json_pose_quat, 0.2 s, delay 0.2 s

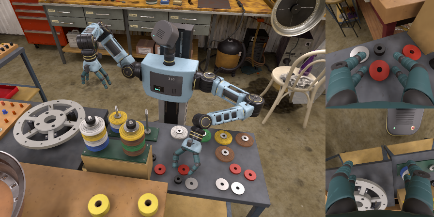R 329 -315 985, 0 0 -100, 0 100 0, 112, tips 19 -66 131, 19 66 131, -19 66 131, -19 -66 131. L 579 216 809, 75 -17 -64, -22 -98 0, 57, tips 19 36 131, 19 -37 131, -19 -37 131, -19 36 132. Base. Camera 1088 273 1610, -71 -21 -67, -29 96 1
{"right": {"position": [0.329, -0.315, 0.985], "rotation": [0.001, 0.000, -1.000, 0.000], "gripper": 0.112, "thumb": [0.019, -0.066, 0.131], "index": [0.019, 0.066, 0.131], "middle": [-0.019, 0.066, 0.131], "ring": [-0.019, -0.066, 0.131]}, "left": {"position": [0.579, 0.216, 0.809], "rotation": [0.046, 0.900, -0.099, 0.422], "gripper": 0.057, "thumb": [0.019, 0.036, 0.131], "index": [0.019, -0.037, 0.131], "middle": [-0.019, -0.037, 0.131], "ring": [-0.019, 0.036, 0.132]}, "base": [0.000, 0.000, 0.000]}

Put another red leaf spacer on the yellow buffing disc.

{"left": {"position": [0.579, 0.216, 0.806], "gripper": 0.043, "thumb": [0.019, 0.029, 0.131], "index": [0.019, -0.030, 0.131], "middle": [-0.019, -0.029, 0.131], "ring": [-0.019, 0.029, 0.132]}}
